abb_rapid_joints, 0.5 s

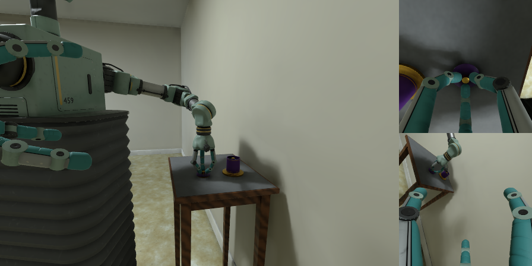R joints 58 114 -85 133 8 40 107, 323 -315 294, 60 78 -15, 75 -49 44, 142, tips 0 -82 147, 71 41 147, -71 41 147. L joints 78 43 -97 106 -131 93 -101, 464 209 28, 0 0 -100, -75 -67 0, 16, tips 0 16 146, 14 -8 146, -13 -8 146. Torso joints 371. Camera 522 -544 314, -10 98 -17, 99 10 1
T_ROB_R: MoveAbsJ [57.5,113.9,-85.4,133.1,7.7,39.9,107.3], vmax, fine, tool0;
T_ROB_R: g_MoveTo 142.1;
T_ROB_R: Set_thumb [0.0,-81.8,146.7];
T_ROB_R: Set_index [70.7,40.8,146.7];
T_ROB_R: Set_middle [-70.7,40.8,146.7];
T_ROB_L: MoveAbsJ [77.9,42.7,-97.3,106.0,-131.0,92.9,-100.7], vmax, fine, tool0;
T_ROB_L: g_MoveTo 16.2;
T_ROB_L: Set_thumb [0.0,16.3,146.4];
T_ROB_L: Set_index [14.2,-8.2,146.0];
T_ROB_L: Set_middle [-13.4,-7.9,146.5];
Set_torso [371.4];

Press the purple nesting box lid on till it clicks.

T_ROB_R: MoveAbsJ [57.5,113.8,-85.3,133.1,7.7,39.8,107.4], vmax, fine, tool0;
T_ROB_L: MoveAbsJ [77.2,42.6,-97.4,105.5,-131.2,92.2,-100.7], vmax, fine, tool0;
T_ROB_L: g_MoveTo 0.0;
T_ROB_L: Set_thumb [0.0,6.8,143.8];
T_ROB_L: Set_index [4.4,-2.8,142.6];
T_ROB_L: Set_middle [-3.4,-1.9,142.9];
